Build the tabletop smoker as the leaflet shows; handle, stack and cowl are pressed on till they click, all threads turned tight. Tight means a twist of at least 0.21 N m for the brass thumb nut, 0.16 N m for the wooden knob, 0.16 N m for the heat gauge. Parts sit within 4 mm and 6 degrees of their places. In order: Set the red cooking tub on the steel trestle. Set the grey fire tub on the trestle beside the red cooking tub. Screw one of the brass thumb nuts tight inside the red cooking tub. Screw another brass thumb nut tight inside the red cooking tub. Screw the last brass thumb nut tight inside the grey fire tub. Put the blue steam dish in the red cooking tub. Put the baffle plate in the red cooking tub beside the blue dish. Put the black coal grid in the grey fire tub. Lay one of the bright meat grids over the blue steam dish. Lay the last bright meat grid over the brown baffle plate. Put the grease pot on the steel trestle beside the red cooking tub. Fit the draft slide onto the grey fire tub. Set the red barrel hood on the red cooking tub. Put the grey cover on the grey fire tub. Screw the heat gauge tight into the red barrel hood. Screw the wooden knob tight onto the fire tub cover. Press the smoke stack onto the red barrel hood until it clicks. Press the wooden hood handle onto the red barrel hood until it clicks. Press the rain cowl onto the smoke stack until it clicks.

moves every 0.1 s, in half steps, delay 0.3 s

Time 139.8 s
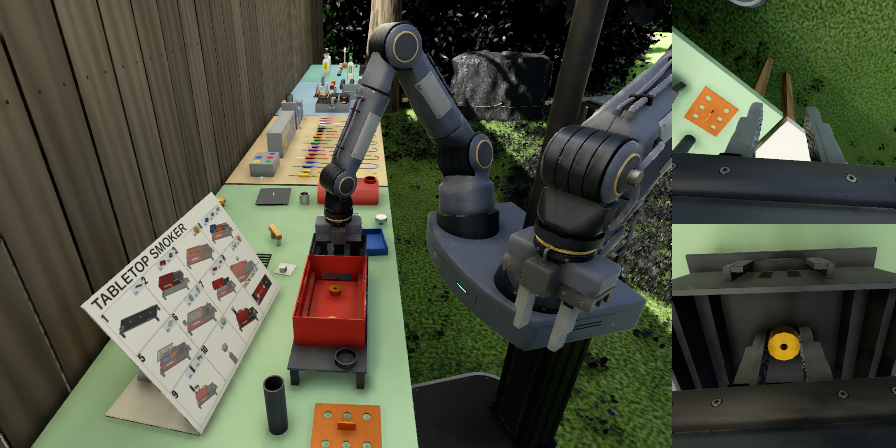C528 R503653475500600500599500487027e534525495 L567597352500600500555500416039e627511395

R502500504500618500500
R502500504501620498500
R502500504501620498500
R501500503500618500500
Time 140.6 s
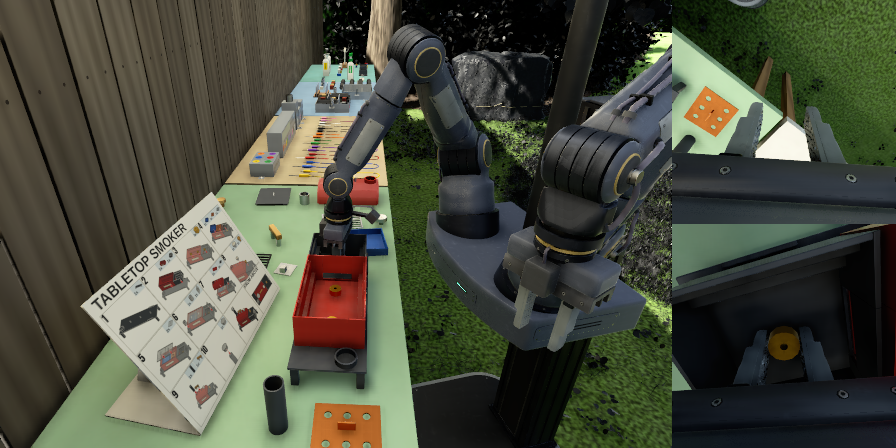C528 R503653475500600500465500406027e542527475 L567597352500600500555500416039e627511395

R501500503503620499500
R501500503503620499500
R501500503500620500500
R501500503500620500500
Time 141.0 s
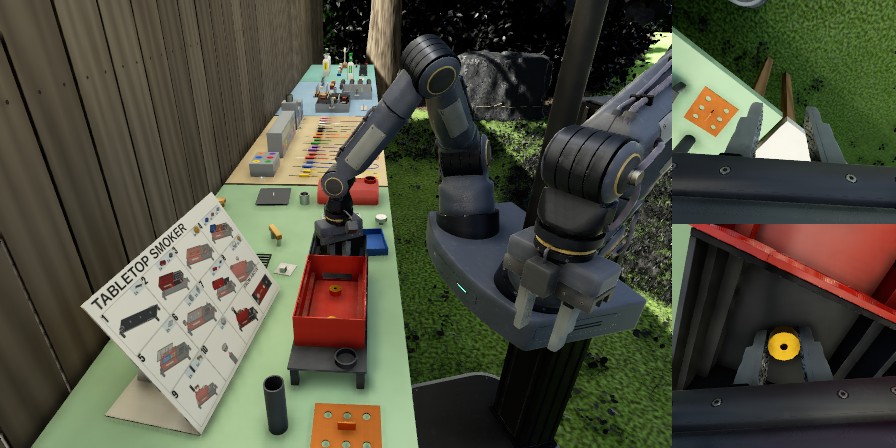C528 R503653475500600499405500468027e547531463 L567597352500600500555500416039e627511395

R501500503500618500500
R501500503500618500500e520540454
R501500503500612500500
R501500503502568501500
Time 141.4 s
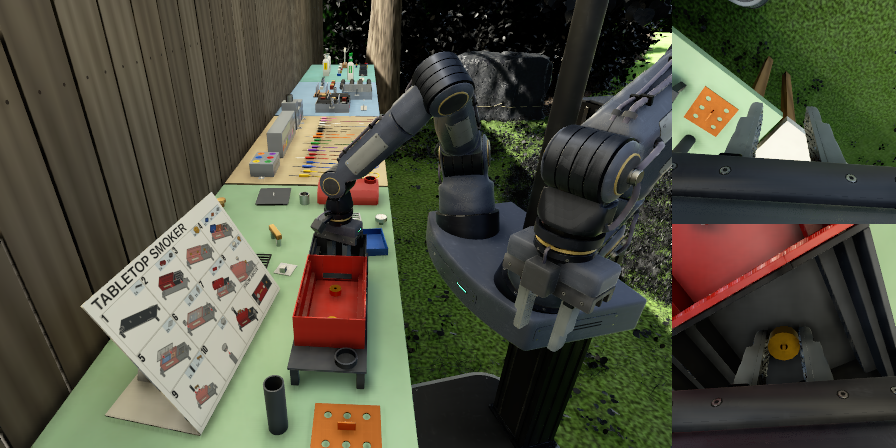C528 R503653475500600500423500564027e553539451 L567597352500600500555500416039e627511395

hold
R501500503500502500500
hold
R501500503500500500511
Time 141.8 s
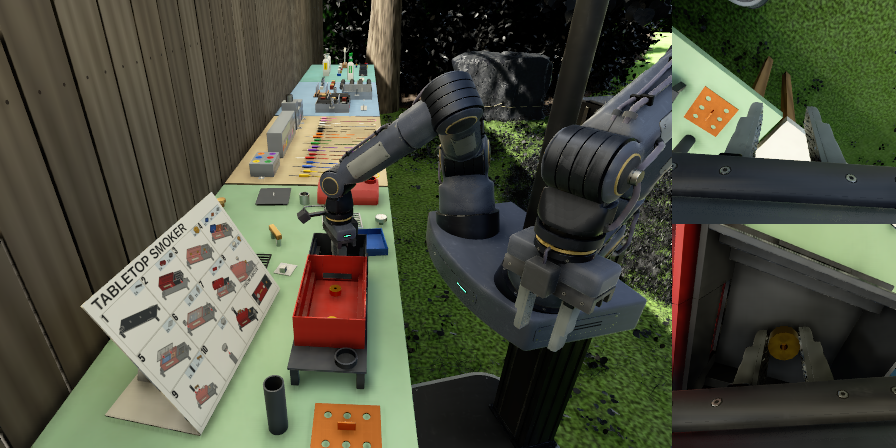C528 R503653475500600500466500594027e555544445 L567597352500600500555500416039e627511395

hold
hold
hold
hold
hold
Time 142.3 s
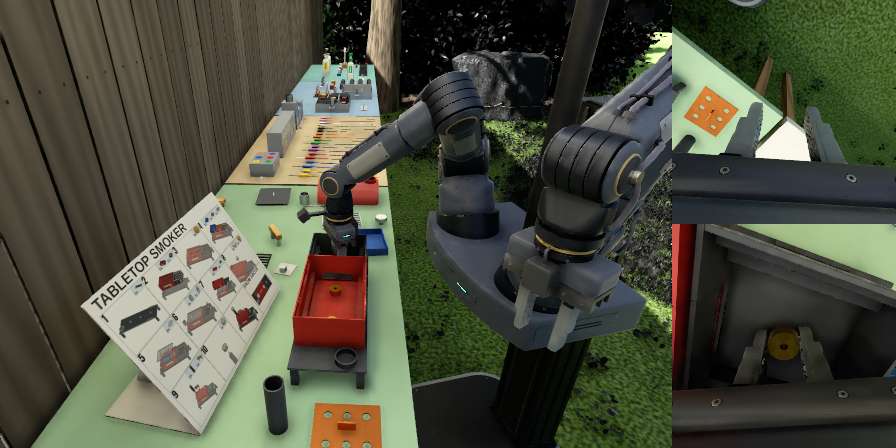C528 R503653475500600500467500595027e555544445 L567597352500600500555500416039e627511395

R503500502500490500500
R503500502500448500500
R502500501500406500500
R501498503500386500500e483470532
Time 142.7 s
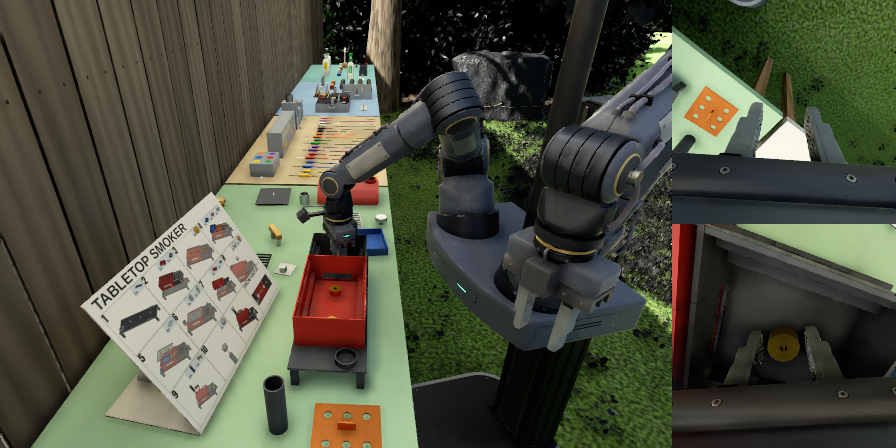C528 R503653475500600500467500594038e555544445 L567597352500600500555500416039e627511395

R501498503500382500500
R502498501500380500500
R501500503500380500500
R501500503500382500500
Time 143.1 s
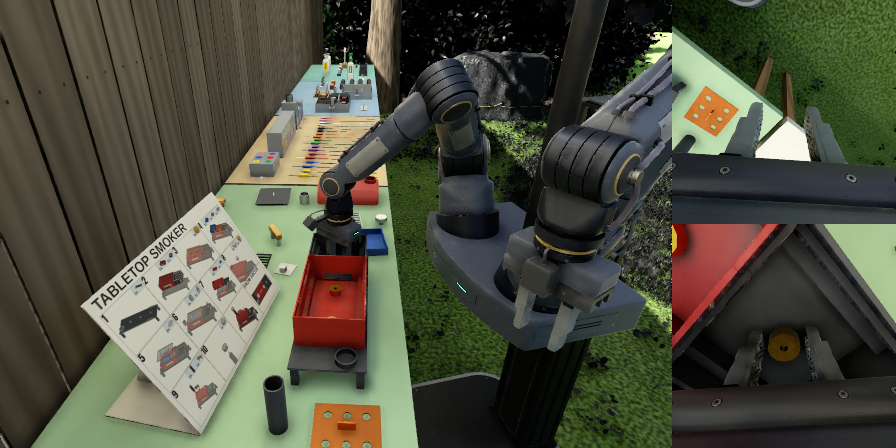C528 R503653475500600500420500560038e553539450 L567597352500600500555500416039e627511395

R501498503500382500500
R503498502500382500500
R503498502500382500500e480482546
R502498501500380500500
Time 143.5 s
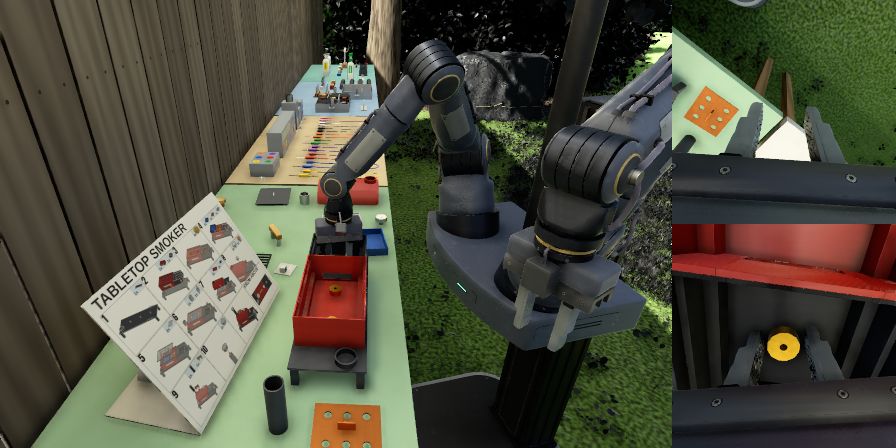C528 R503653475500600500403500474038e548532461 L567597353500600500555500416039e627511395

R502500501500378500500
R501500503500380500500
R501498503500380500500
R502498501500382500500
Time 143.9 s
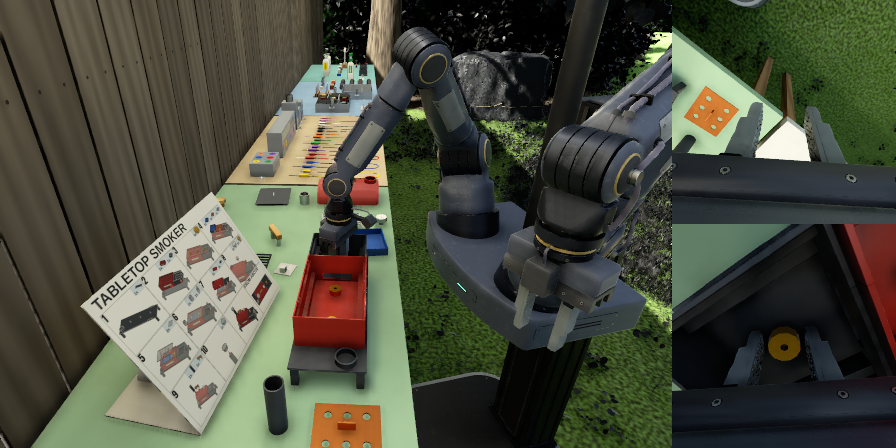C528 R503653475500600500459500409038e544527472 L567597353500600500555500416039e627511395

R502500501500382500500
R501500503501380498500e481500540
R501498503500380500500
R503498502500382500500
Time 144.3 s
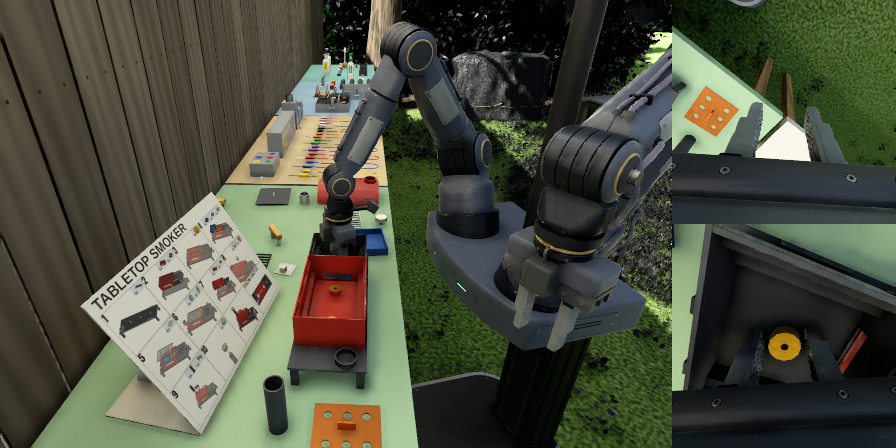C528 R503653475500600500546500411038e539525483 L567597353500600500555500416039e627511395

R503498502500380500500
R502500501500380500500
R499500502500380500500e482506538
R501498503500384500500
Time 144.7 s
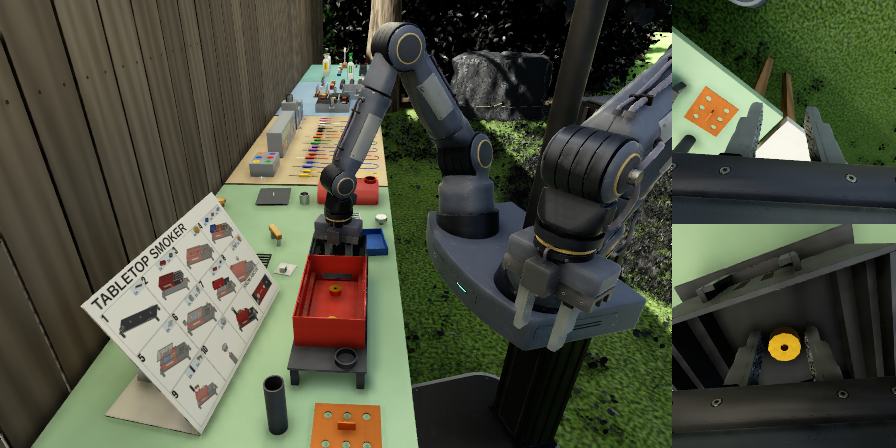C528 R503653475500600500598500481038e535525492 L567597353500600500555500416039e627511395

R502498501500380500500
R502500501500382500500
R502500501500382500500
R502498501498382499500e486512536
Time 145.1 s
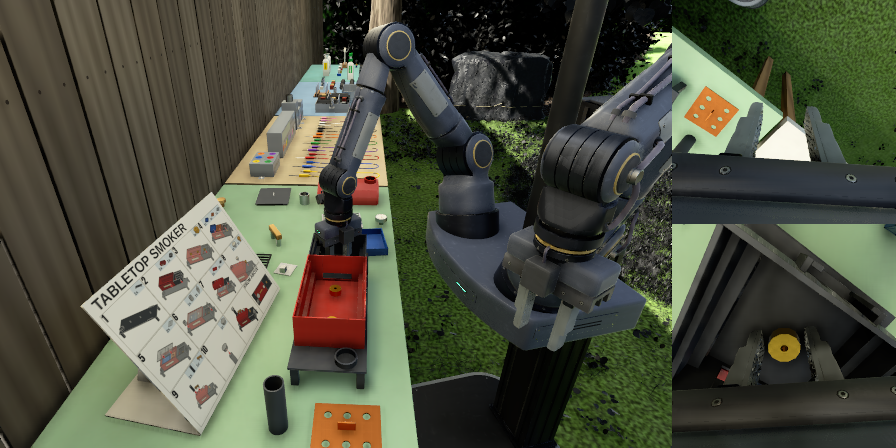C528 R503653475500600500568500574038e530527504 L567597353500600500555500416039e627511395

R502498501500382500500
R502500501500380500500
R503500502500390500500
R501498503498432499500
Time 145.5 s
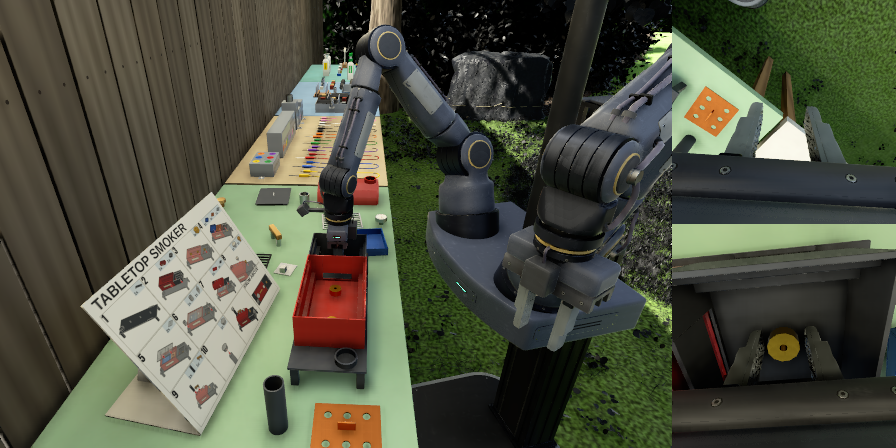C528 R503653475500600500496500600038e527529510 L567597353500600500555500416039e627511395

hold
R502500501500498500500
R503500499
hold
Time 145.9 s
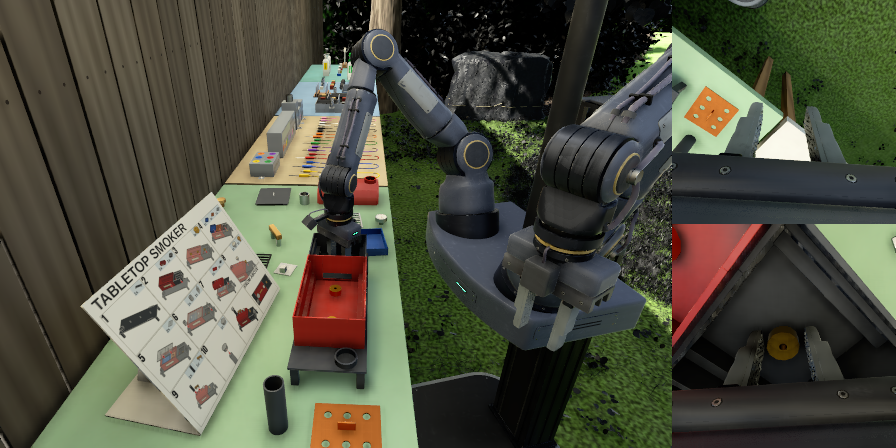C528 R503653475500600500429500571038e525532517 L567597353500600500555500416039e627511395

R502498501500500500483
hold
hold
hold
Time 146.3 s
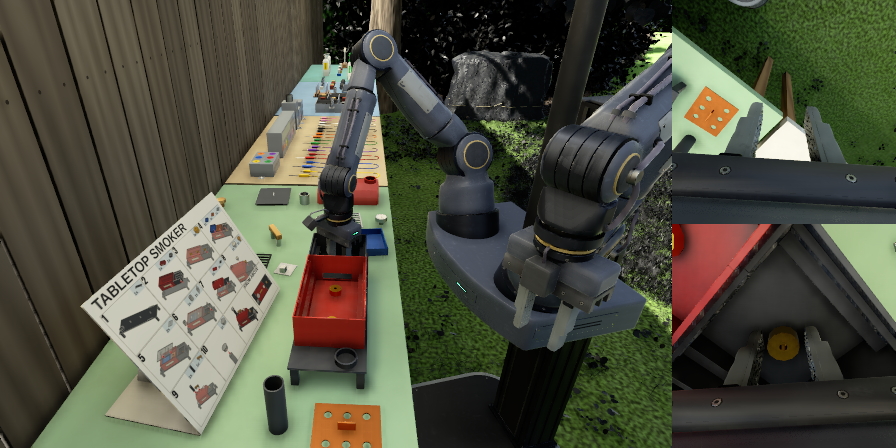C528 R503653475500600500428500570038e525532517 L567597353500600500555500416039e627511395

hold
hold
R501500503499508502500
R501500503500550500492
R501500503500596500500
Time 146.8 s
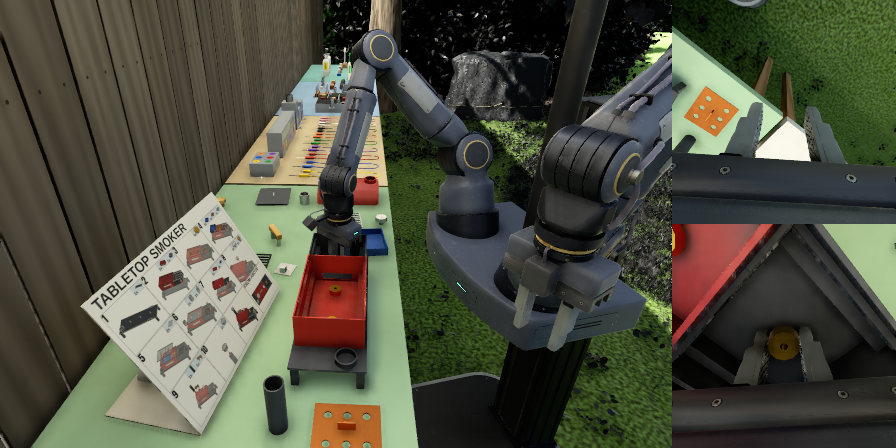C528 R503653475500600500428500570026e525532517 L567597353500600500555500416039e627511395

R501500503500616500500
R501500503502618501504
R501500503502620501500e517484455
R501500503500622500500
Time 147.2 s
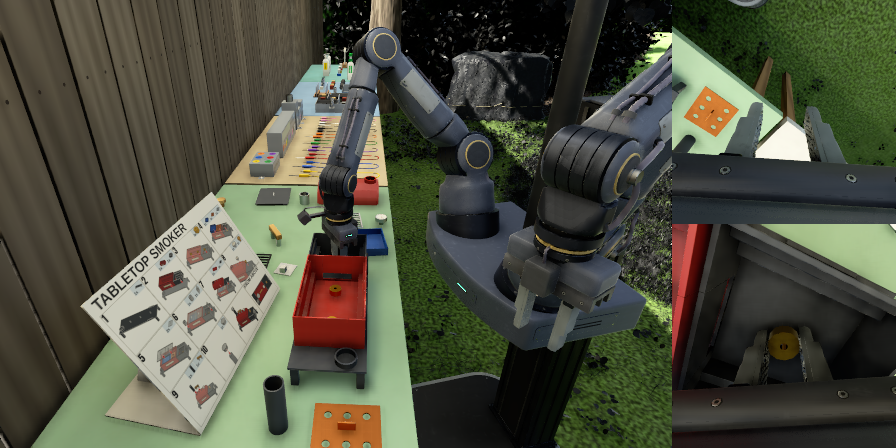C528 R503653475500600500468500595026e526531514 L567597353500600500555500416039e627511395

R501500503500622500500
R501500503502618501500
R501500503502622501500e521490449
R502500501500620500500
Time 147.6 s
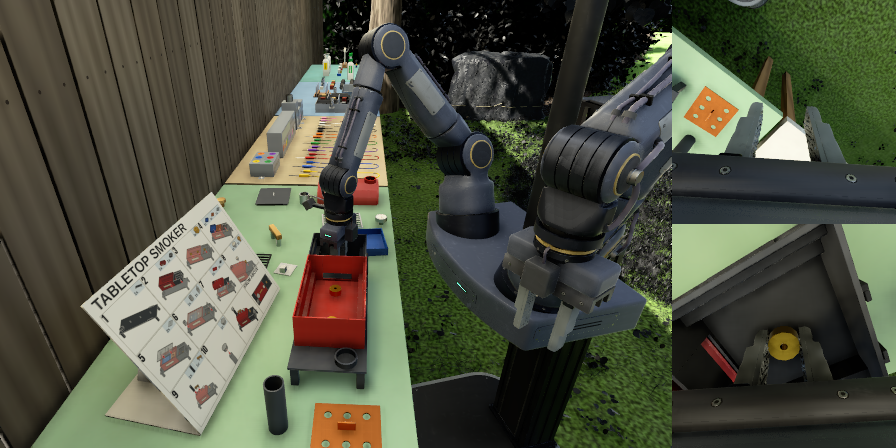C528 R503653475500600500554500584026e529528506 L567597352500600500555500416039e627511395

R502500501500618500500
R501500503500618500500
R501500503500620500500
R501500503500618500504e521500449
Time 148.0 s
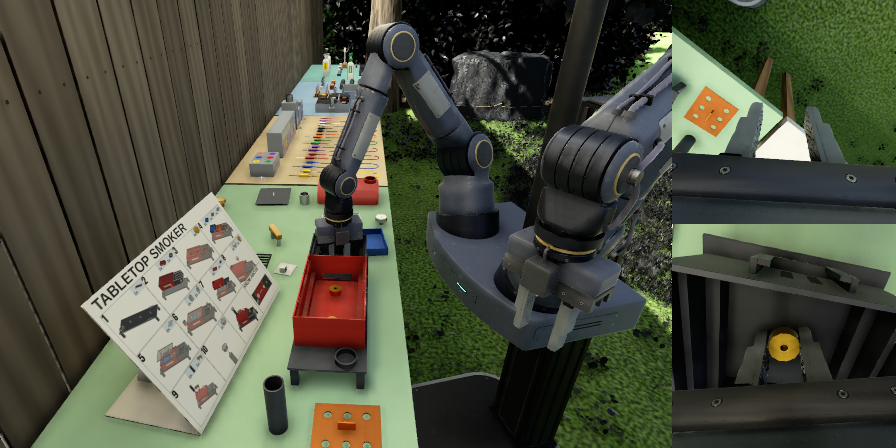C528 R503653475500600500600500509025e533526497 L567597353500600500555500416039e627511395

R501500503500616500500
R501500503500620500500
R501500503500618500500
R501500503500618500500
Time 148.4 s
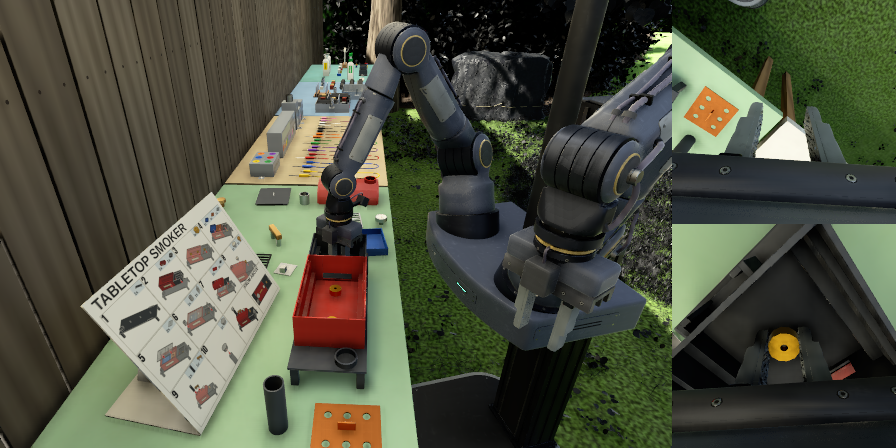C528 R503653475500600500569500428025e537525487 L567597353500600500555500416039e627511395

R501500503500620500500
R501500503500618500500
R501500503500620500500
R501500503500618500500e523522442
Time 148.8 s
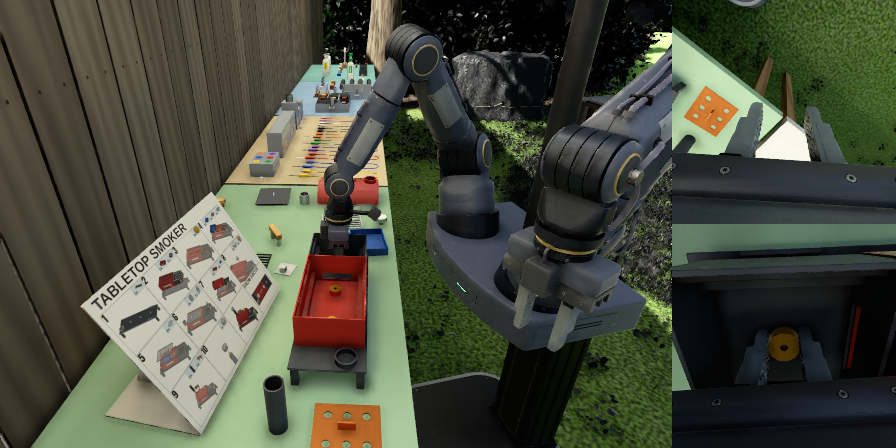C528 R503653475500600500487500401025e541526477 L567597352500600500555500416039e627511395

R501500503500618500500
R501500503500620500500
R501500503500618500500
R501500503500620500500
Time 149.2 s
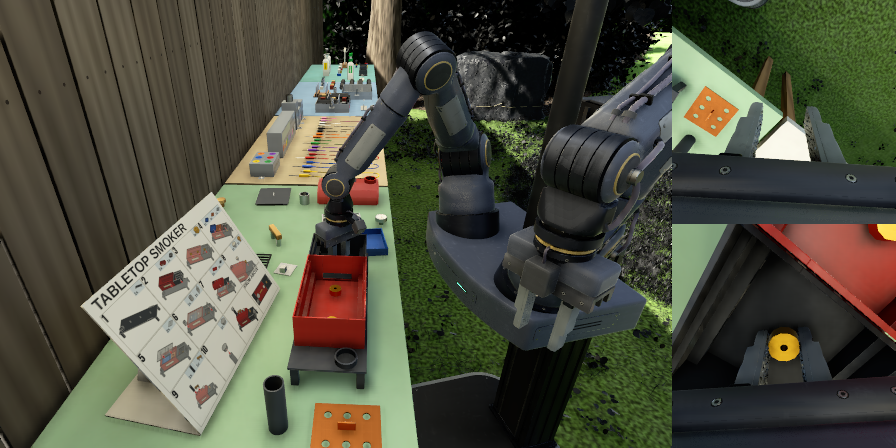C528 R503653475500600500414500449025e546530466 L567597352500600500555500416039e627511395

R501500503500622500500e523538449
R501500503500622500500
R501500503500622500490
R502502504500612500490
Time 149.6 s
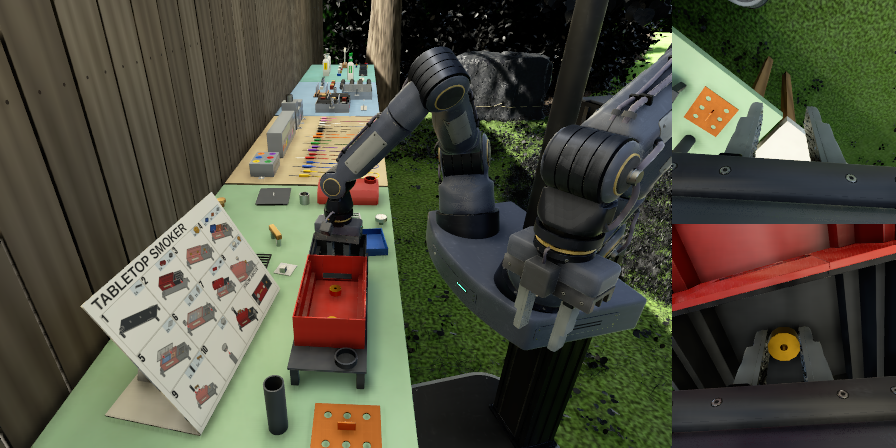C528 R503653475500600500410500544028e552538452 L567597353500600500555500416039e627511395

R502502504500572500500
R502502504501528498500
R502500504501506498490
R502500504500502500500
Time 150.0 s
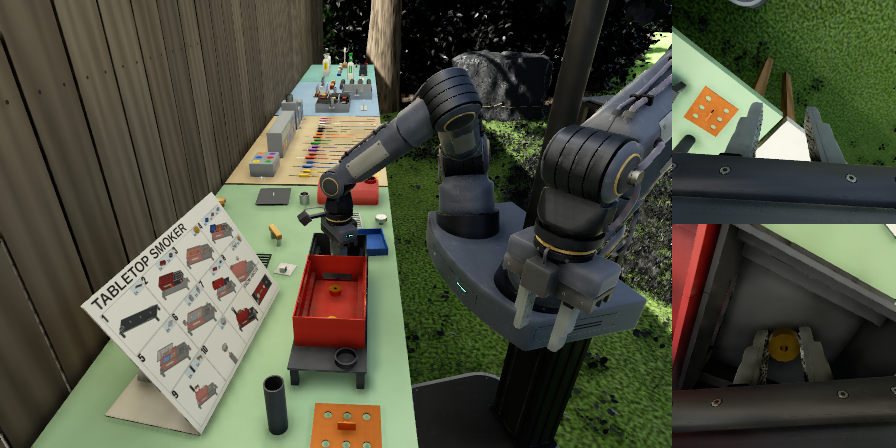C528 R503653475500600500461500592027e554543446 L567597352500600500555500416039e627511395

hold
hold
R502500504500524500500e505514487
R503500502500544500500
R502500501500534500500
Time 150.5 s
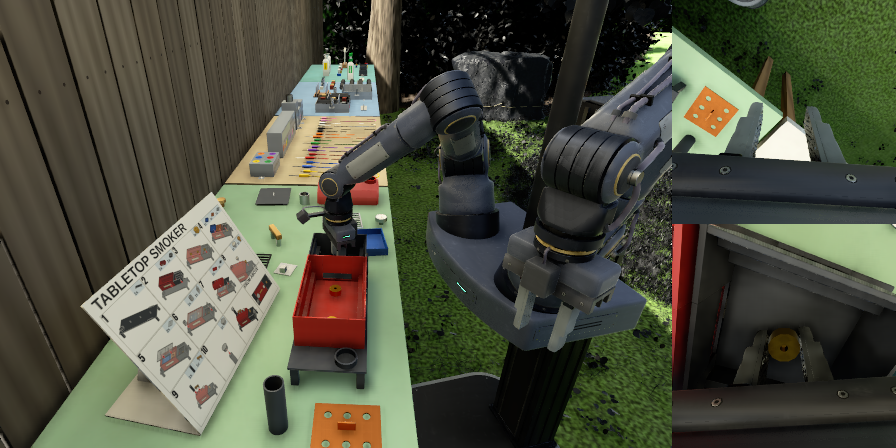C528 R503653475500600500466500594027e555544446 L567597352500600500555500416039e627511395

hold
hold
R501500503500500500512
hold
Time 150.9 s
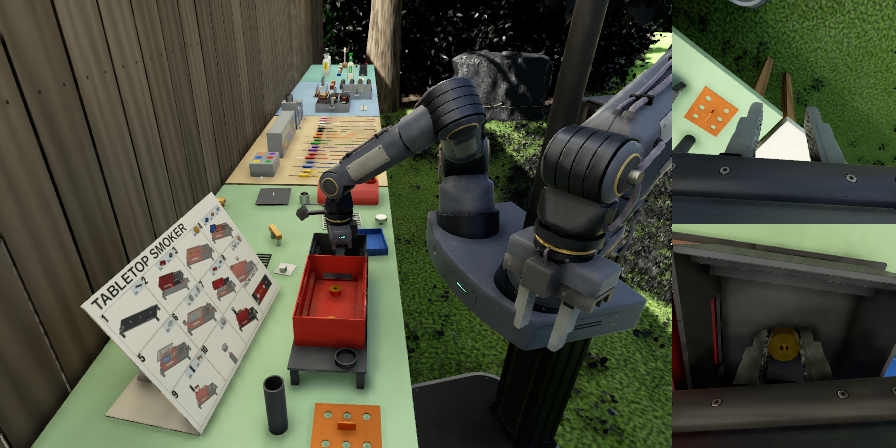C528 R503653475500600500486500599027e556547443 L567597352500600500555500416039e627511395

hold
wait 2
R503500502
R503496502
R503482502
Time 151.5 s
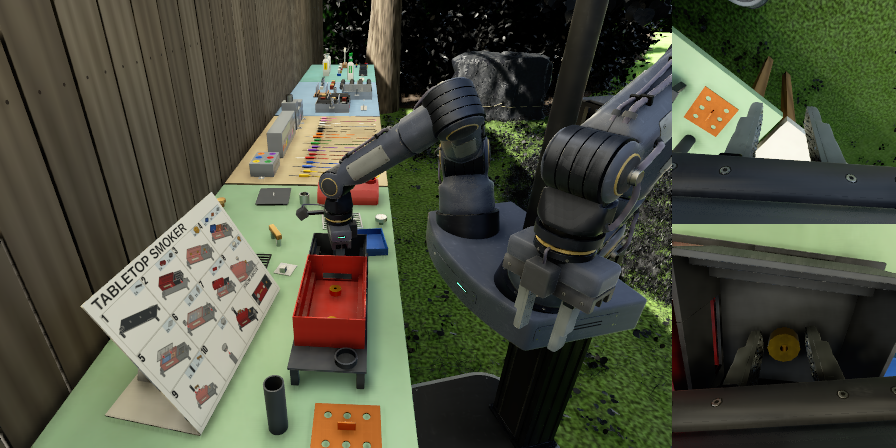C528 R503654475500600500486500599039e556547443 L567597352500600500555500416039e627511395

R501460503500498500485
R502428508500486500500
R504404514500466500500
R506414525500438500500e531440542
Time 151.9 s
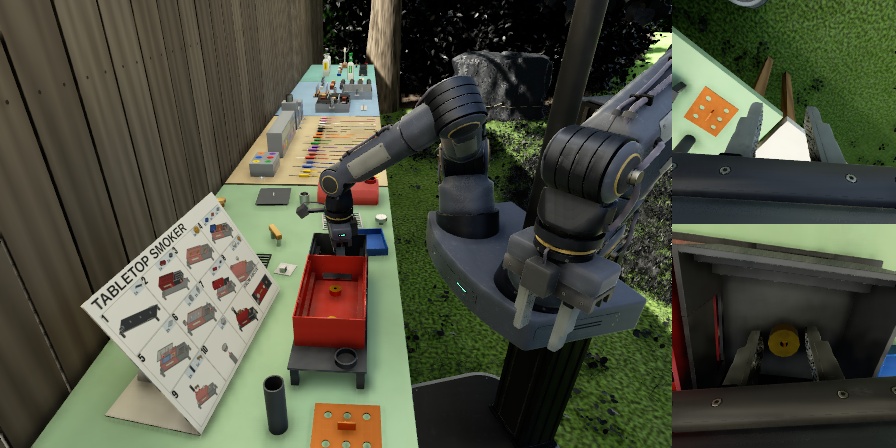C528 R503651475500600500486500599039e556546444 L567597352500600500555500416039e627511395

R506434534500412500500e519438555
R507458539500400500500e504440565
R509476540500392500500e495444571
R511492541500392500500e488452572
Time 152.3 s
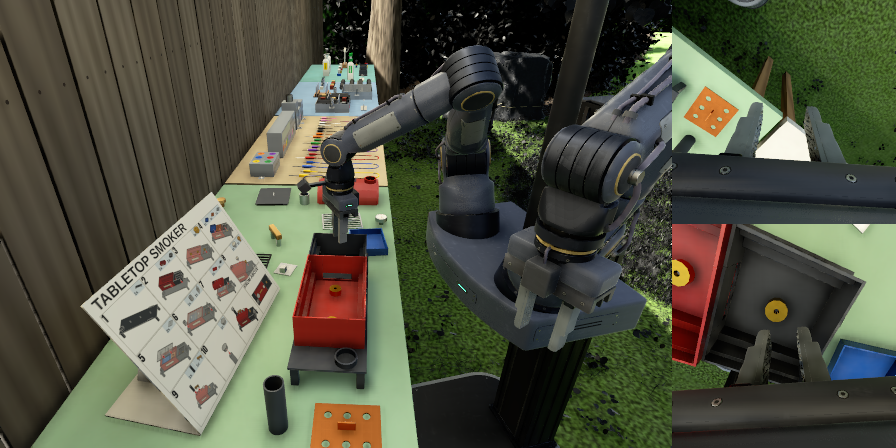C528 R504633478500600500454500589024e564535450 L567597352500600500555500416039e627511395

R510500543500390500500e484458579
R509502540500394500500
R509504540500392500500
R509504540500390500500
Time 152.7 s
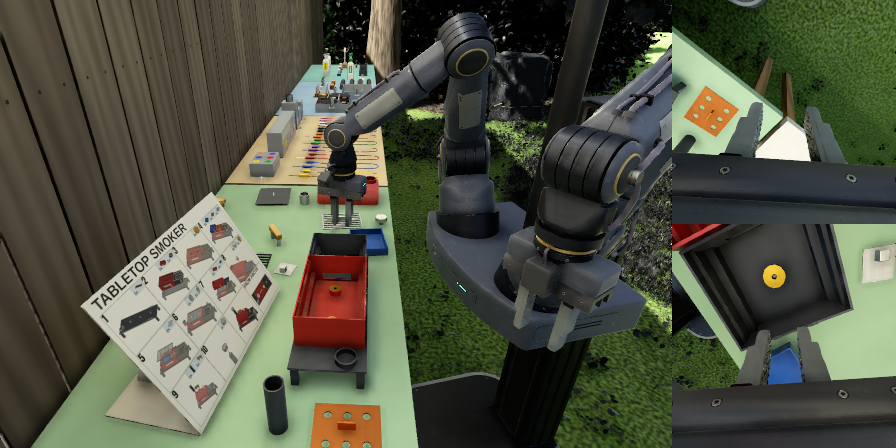C528 R505629487500600500404500528024e563522465 L567597353500600500555500416039e627511395

R509504540500392500500
R509504540500394500500
R509504540500392500500
R509504540500392500500
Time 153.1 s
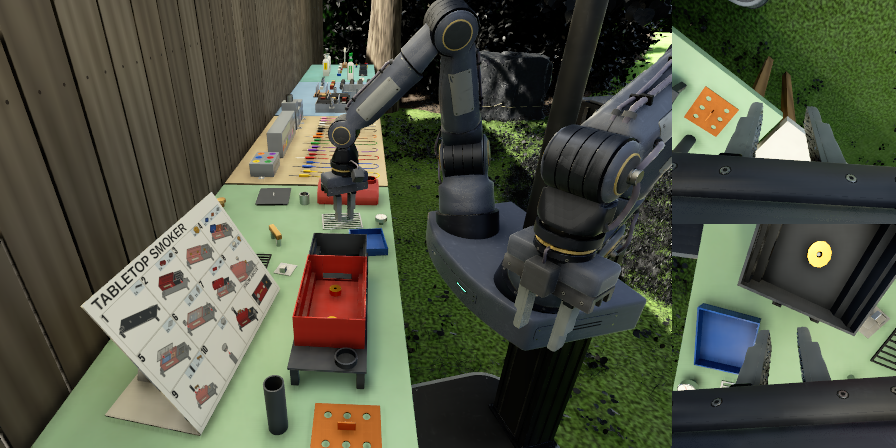C528 R507630496500600500419500441024e559514488 L567597353500600500555500416039e627511395

R510502538502394501500
R510502538502392501500e499496560
R510504538500394500500e498500555
R509504540500390500500
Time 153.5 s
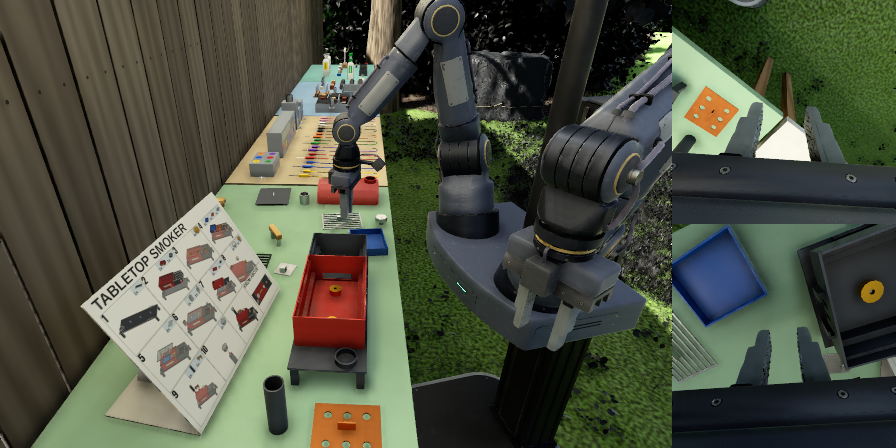C528 R509631505500600500488500401024e558511505 L567597353500600500555500416039e627511395

R509504540500390500500
R510508538500392500500
R510516538500394500500
R508536537500398500500
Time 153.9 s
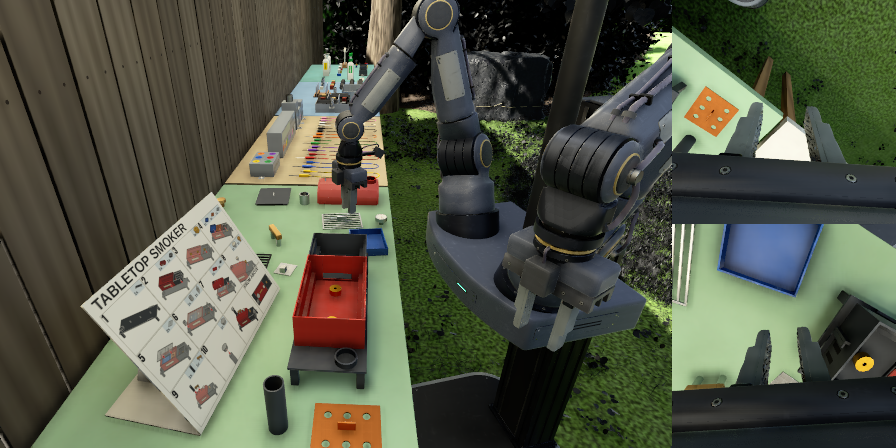C528 R510632512500600500556500417024e558511515 L567597353500600500555500416039e627511395

R506558534502410501500
R505586524502434501500
R504600514500460500500
R503582506500482500500
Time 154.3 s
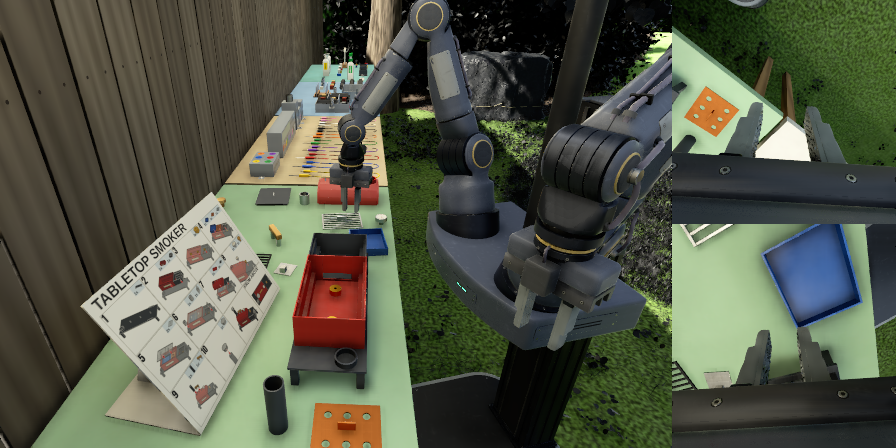C528 R512640521500600500599500488024e553515524 L567597353500600500555500416039e627511395

R502550504
R503522499
R503506499
hold
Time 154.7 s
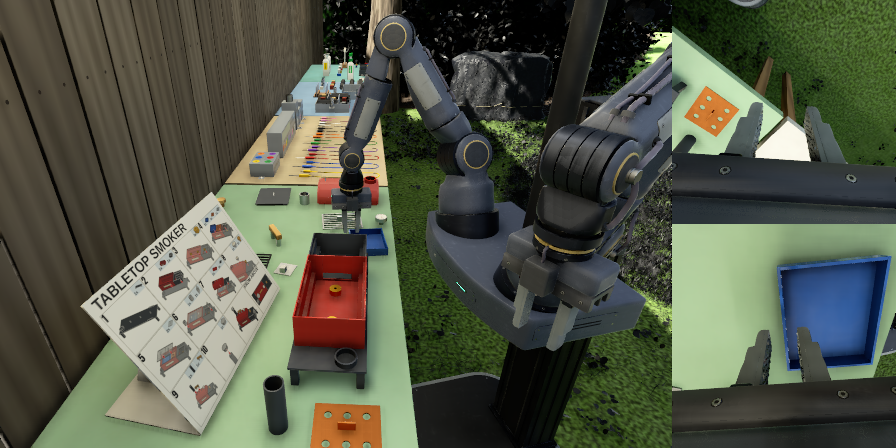C528 R512657523501600500600499506024e538523523 L567597353500600500555500416039e627511395

R502498501500500500500
R502500501
R500514500
R500530500
R500538500
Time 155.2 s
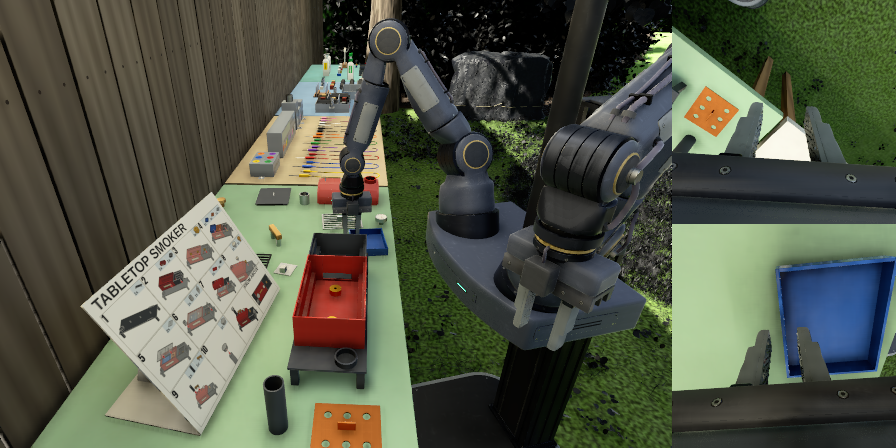C528 R512658523500600500600500506024e534525523 L567597353500600500555500416039e627511395

R502534501
R502520501
hold
hold
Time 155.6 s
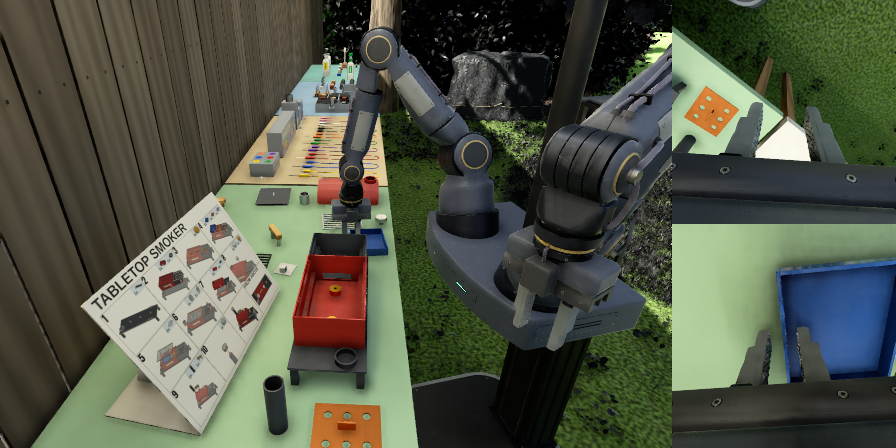C528 R512665522500600500600500506024e529529523 L567597353500600500555500416039e627511395

R502498501500500500476
hold
hold
hold
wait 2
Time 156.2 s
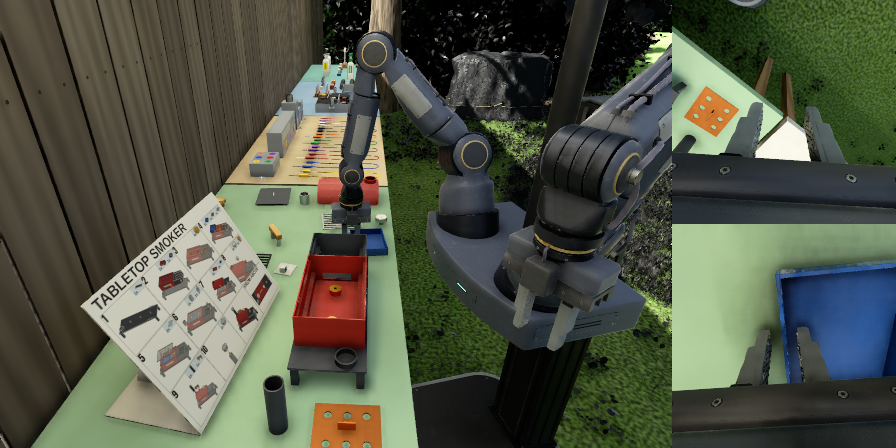C528 R512667522500600500600500506024e527531523 L567597353500600500555500416039e627511395

hold
hold
R503498499
R503488499
R502474501
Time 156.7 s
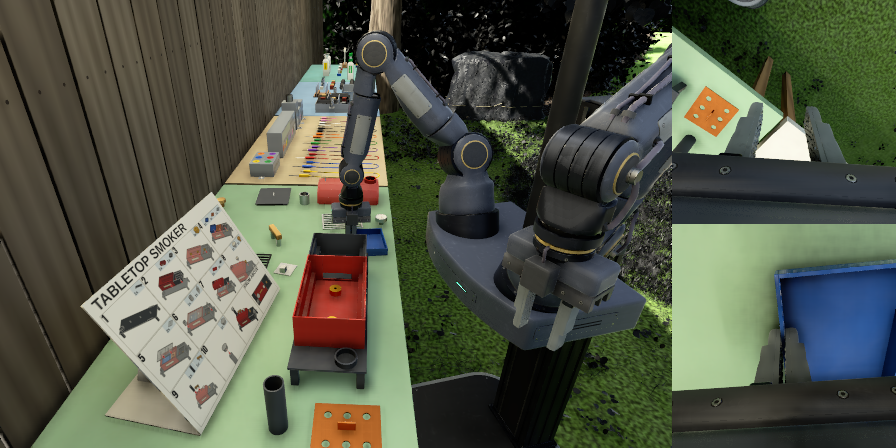C528 R512667523500600500600500506002e527531523 L567597353500600500555500416039e627511395

R502456501
R503444499
R503450499e544466496
R502468501e530480497
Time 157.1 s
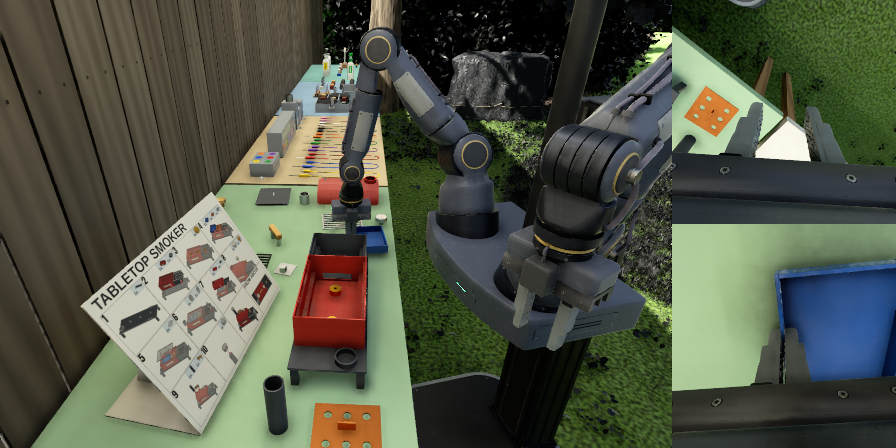C528 R512663523500600500600500506002e529529523 L567597353500600500555500416039e627511395

R502484501e514490499
R502494501e504498500
hold
hold
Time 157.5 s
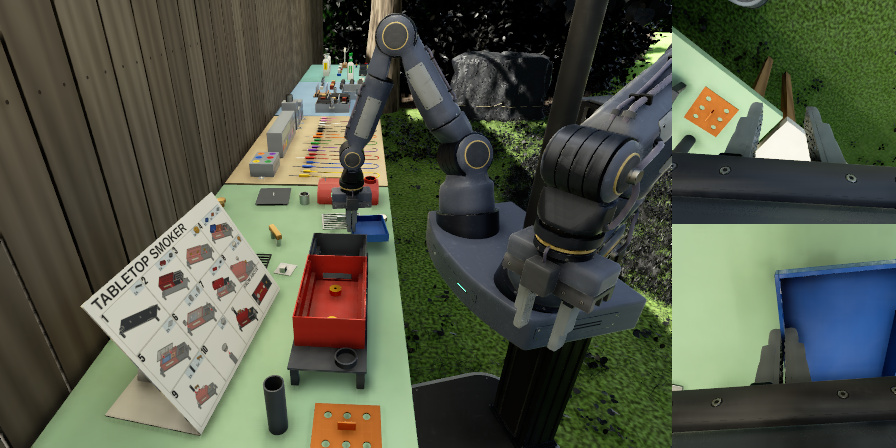C528 R512654522500600500600500506002e538522523 L567597353500600500555500416039e627511395

R502480501
R501456498
R500426484500508500500
R497404461500520500500
R492408430500538500500
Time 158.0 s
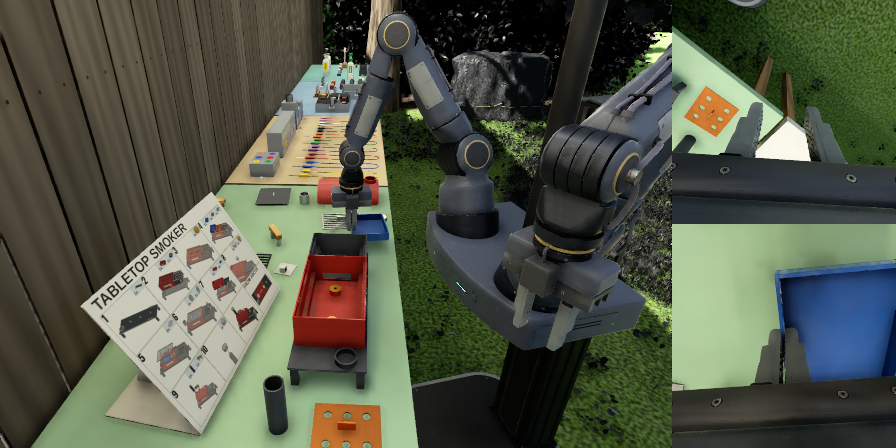C528 R512653522500600500600500506002e540521523 L567597353500600500555500416039e627511395

R487422400500554500500
R485446380500564500500
R486468371498568499500e495494425
R485482368498572499500
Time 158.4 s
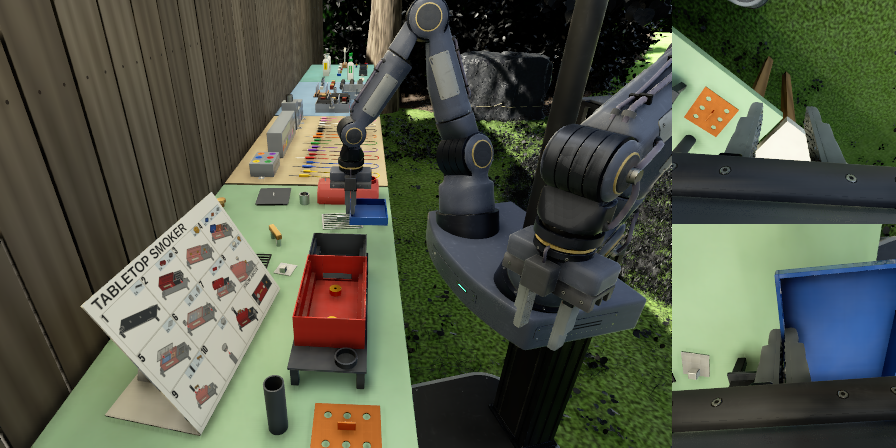C528 R511633511500600500599500485002e559512521 L567597353500600500555500416039e627511395

R484490365500574500500
R484496363500574500500
R484498363498574499500
R484500365497574501500
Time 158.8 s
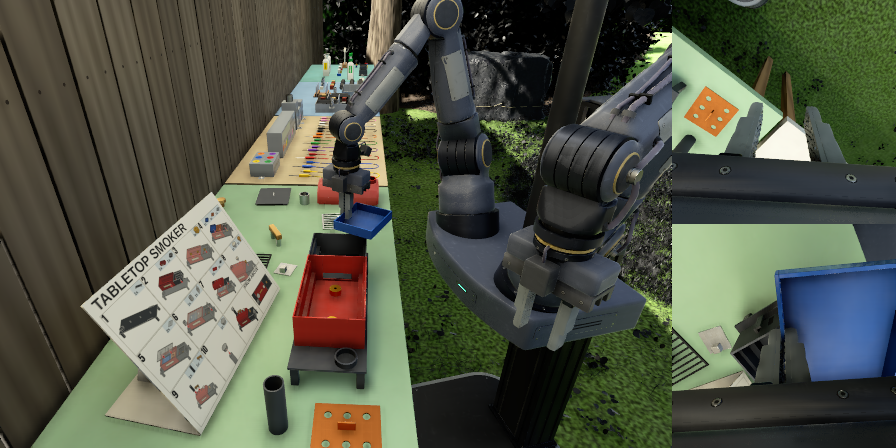C528 R507626483500600501578501438002e557512502 L567597353500600500555500416039e627511395

R484502365497574501500
R486506371497570501500e507546390
R485512384497564501500e507550402
R489520419499544502500
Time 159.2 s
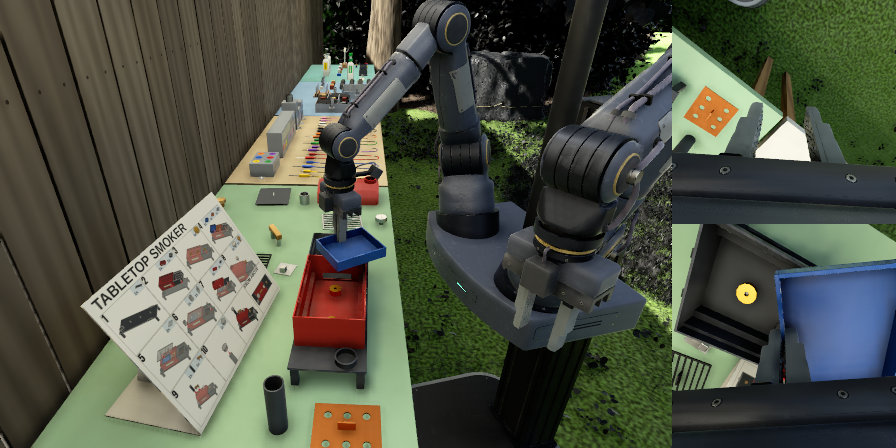C528 R503626454500600501534501406002e556518478 L567597353500600500555500416039e627511395

R493524461499522502500
R495516488497510501500
R498504499
hold
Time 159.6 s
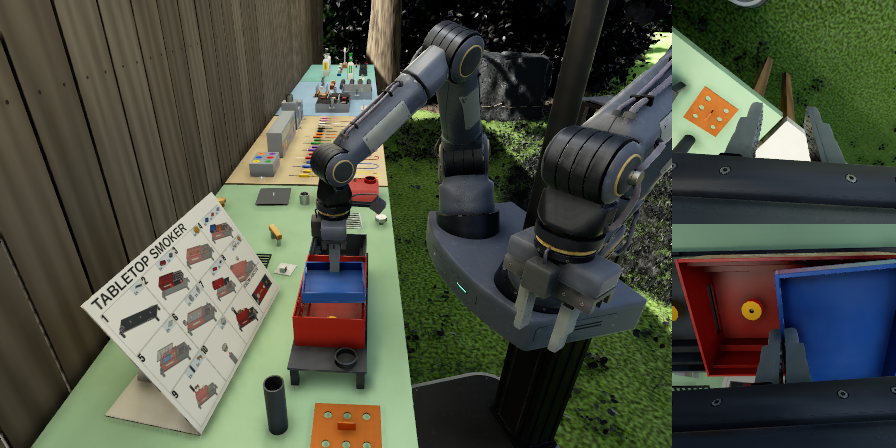C528 R501629433500600501497501400002e557526464 L567597352500600500555500416039e627511395

hold
R503508506
R504520509
R501534505
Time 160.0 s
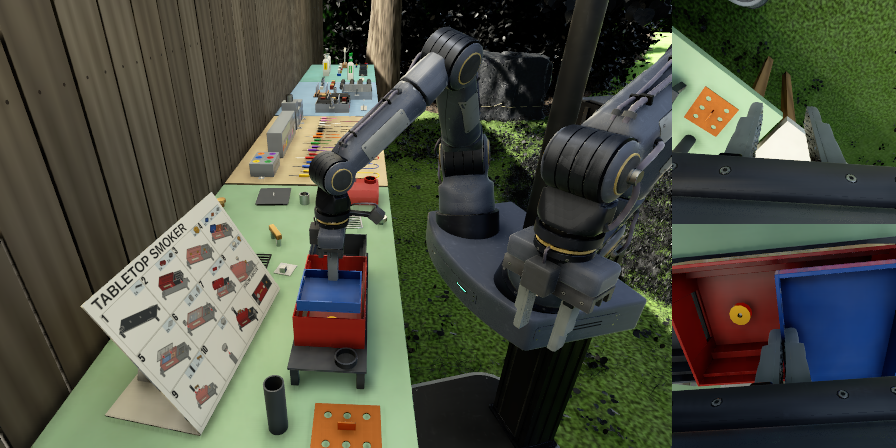C528 R500631431500600501493501400002e556527462 L567597353500600500555500416039e627511395

R501546503
R501548503
R502544501
R503532499
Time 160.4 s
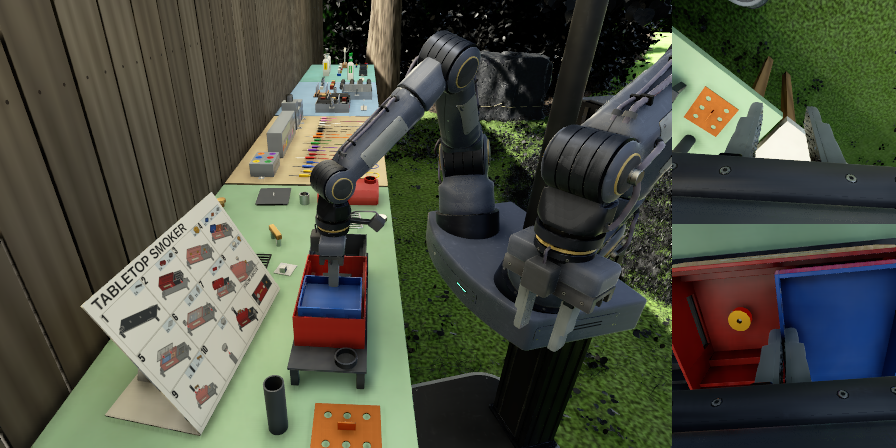C528 R500637432500600501493501400002e555529461 L567597352500600500555500416039e627511395

R503522499
R500508500
hold
R501498503
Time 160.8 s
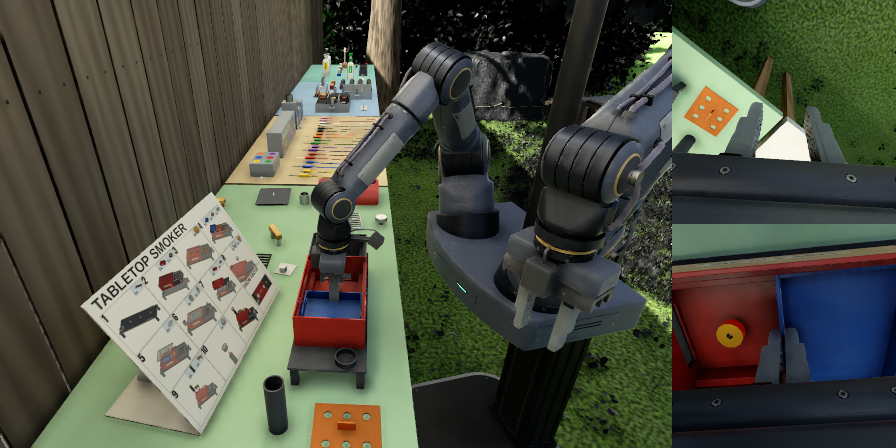C528 R500646431500600501493501400002e552533457 L567597352500600500555500416039e627511395

hold
R501500503500500500513
hold
hold
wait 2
